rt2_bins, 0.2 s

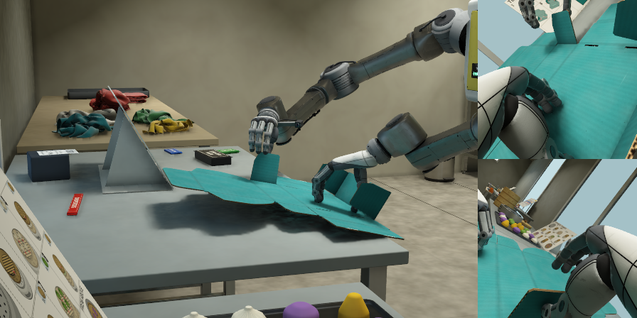R 703 -138 889, 29 53 -79, 37 70 61, 54, tips 13 18 134, 24 86 135, 6 91 135, -11 90 131. L 579 53 802, 21 -8 -97, -80 55 -22, 70, tips 11 -6 134, 25 -93 136, 6 -92 134, -11 -94 131. Base. Camera 1226 1448 1182, -27 -95 -18, -96 27 0

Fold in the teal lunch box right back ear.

0 131 148 122 114 135 148 173 129 131 127 128 126 127 128 127 127 128 128 128 128 128 127 130 145 128 89 128 128 128 128 128 128 128 128 128 128 128 128 128 128 128
